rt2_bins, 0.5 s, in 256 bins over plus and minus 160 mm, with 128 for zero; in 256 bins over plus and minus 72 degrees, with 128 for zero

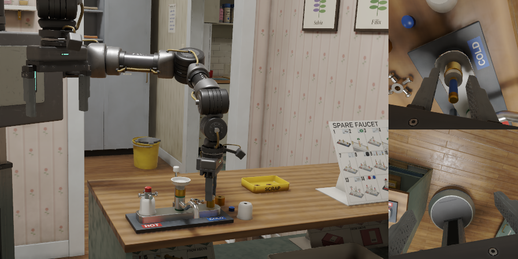R 599 -157 397, 0 0 -100, 0 -100 0, 110. L 546 414 74, 1 0 -100, 44 -90 0, 38. Base. Camera 1433 -717 550, -64 75 -19, 76 65 4

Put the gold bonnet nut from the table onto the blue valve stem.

0 128 128 128 128 128 128 0 128 128 160 128 128 125 166 128 128 128
